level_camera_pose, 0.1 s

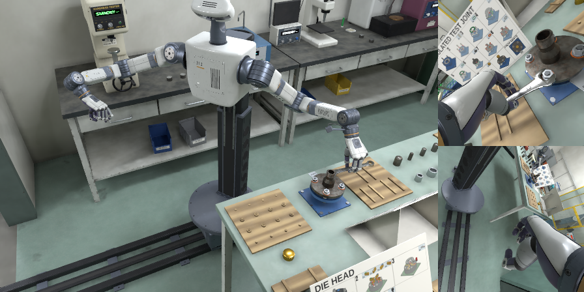R -569 913 1363, -5 97 -25, 98 0 -18, 22, tips 16 21 107, 17 72 108, 7 44 74, -10 40 66, -22 39 60. L 565 1001 1130, 0 100 0, -31 0 95, 15, tips 15 -32 125, 23 -61 125, 6 -62 125, -10 -43 56, -22 -42 51. Base. Camera 1906, 0 61 79, 100 1 0
R358728591495597475598500482022t500500500i500500500m500500500r500500500l500500500 L641750533500600500469500595015t500500500i500500500m500500500r500500500l500500500 B500500500

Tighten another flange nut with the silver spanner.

Rt500500501i500501500 L642750531500600500475500597000t503477492i499509496m499509496l500500501
